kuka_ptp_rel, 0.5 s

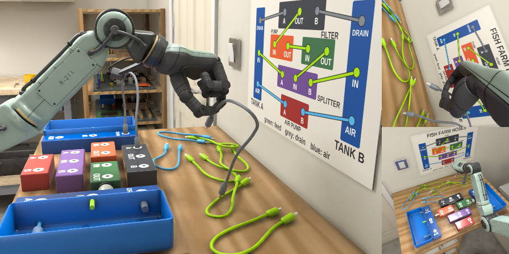R joints 5 27 106 4 -75 -40, 771 -50 186, 43 -35 -83, 85 47 24, 0, tips 23 46 130, 25 63 131, 8 54 76, -13 52 67. Torso joints 699. Base. Camera 532 -835 371, 22 94 -25, 97 -23 0

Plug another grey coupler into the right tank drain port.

PTP_REL {A1 -2.28, A2 -4.22, A3 7.43, A4 -8.45, A5 6.14, A6 -9.23}
